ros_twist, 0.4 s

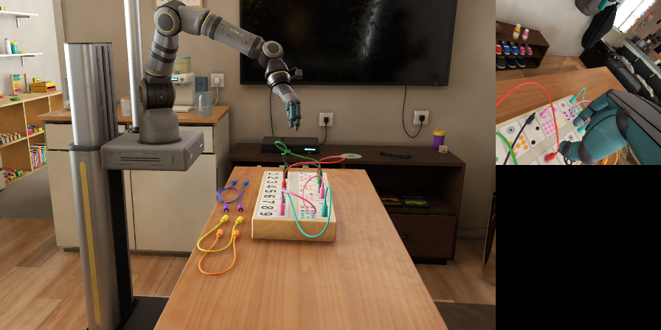R 507 -217 238, 11 5 -99, 35 -94 -1, 15, tips 13 20 104, 13 60 105, 5 37 62. Base. Camera 507 -1483 465, -10 96 -26, 100 10 0

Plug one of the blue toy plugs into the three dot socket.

twist: {linear: {x: -0.082, y: 0.021, z: -0.012}, angular: {x: 0.17, y: -0.30, z: 0.47}}
gripper: {position: 0.015}
thumb: {thumb_x: 0.000, thumb_y: 0.000, thumb_z: 0.000}
index: {index_x: 0.000, index_y: 0.000, index_z: 0.000}
middle: {middle_x: 0.000, middle_y: 0.000, middle_z: 0.000}
cmd_vel: {linear: {x: 0.000, y: 0.000}, angular: {z: 0.000}}
